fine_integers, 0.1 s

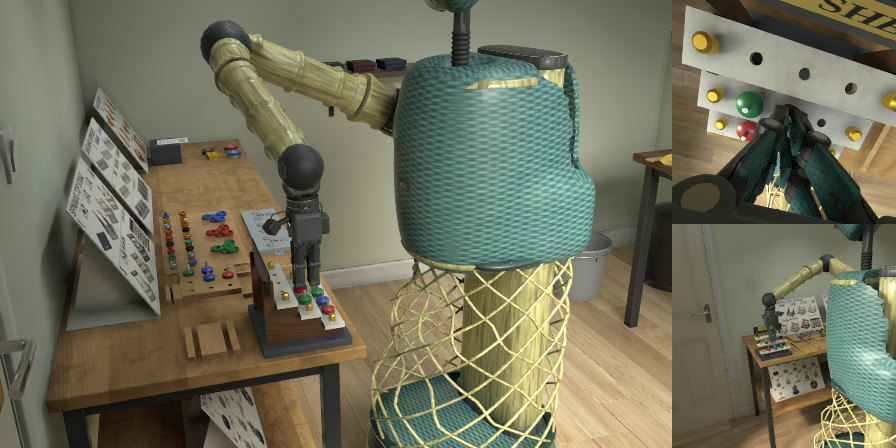R 548 195 112, 0 0 -100, -18 -98 0, 5. Base. Camera 1031 1366 711, -40 -84 -36, -90 44 -3
54842,19533,11189,-31264,2865,-5,462,0,0,0

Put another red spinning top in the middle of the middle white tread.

54776,19534,10691,-31261,2861,-36,3,-1,5,-2
